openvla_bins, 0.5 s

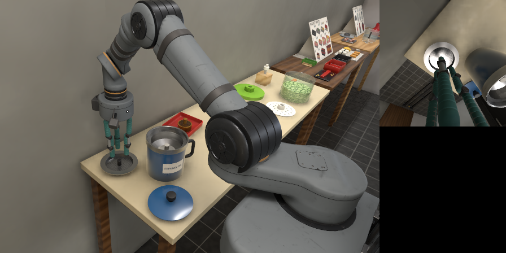R -233 76 929, -9 83 55, 64 -37 67, 36. Base. Camera 1462, 11 -83 -54

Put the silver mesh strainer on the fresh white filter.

127 132 131 128 128 128 71 128 128 128
